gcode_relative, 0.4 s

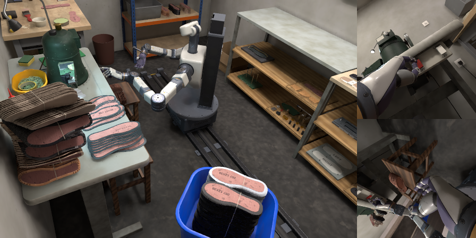R 519 -25 532, -3 95 31, 11 31 -94, 47, tips 15 16 124, 21 78 125, 4 77 125, -12 78 122, -27 80 110. L 626 412 635, 83 38 -42, -38 -17 -91, 0, tips 33 -78 95, 29 -109 122, 5 -40 64, -10 -37 59, -22 -38 55. Base. Camera -173 1946 1706, 11 -75 -65, -98 -20 6

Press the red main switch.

T1 G91 G1 X0.0 Y0.0 Z0.0 A0.0 B0.0 C0.0 S46.9
T2 G91 G1 X-2.3 Y-2.3 Z0.5 A0.0 B-0.3 C0.1 S0.0
